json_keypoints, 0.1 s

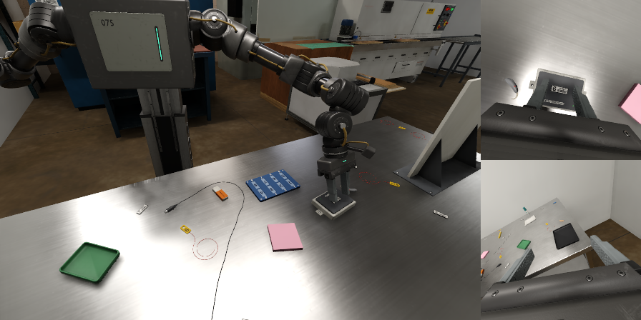R 384 -464 238, 89 21 -39, 15 -97 -17, 110. L 541 598 52, 38 18 -91, 43 -90 0, 47. Base. Camera 952 232 497, -80 13 -59, 13 99 3
{"right": {"points": [277.0, -488.7, 285.2, 374.5, -400.4, 248.8, 394.3, -527.0, 226.8]}, "left": {"points": [495.8, 576.1, 161.1, 555.9, 568.0, 52.3, 526.9, 628.3, 52.3]}, "base": [0.0, 0.0, 0.000]}

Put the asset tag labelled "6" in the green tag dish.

{"left": {"points": [495.8, 576.1, 155.9, 555.9, 568.0, 47.1, 527.0, 628.3, 47.2]}, "base": [0.2, 0.0, 0.000]}
